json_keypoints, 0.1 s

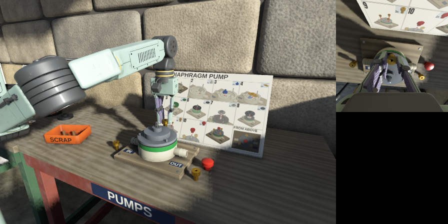R 568 -376 125, 0 0 -100, 16 -99 0, 22. Base. Camera 8 -710 372, 82 47 -33, 49 -87 -1
{"arm": {"points": [567.6, -375.8, 244.5, 564.6, -355.0, 124.5, 571.4, -396.9, 124.6]}, "base": [0.0, 0.0, 0.000]}

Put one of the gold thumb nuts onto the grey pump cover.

{"arm": {"points": [568.0, -374.7, 244.7, 563.5, -348.9, 124.6, 573.3, -400.7, 124.7]}, "base": [0.0, -0.1, 0.000]}
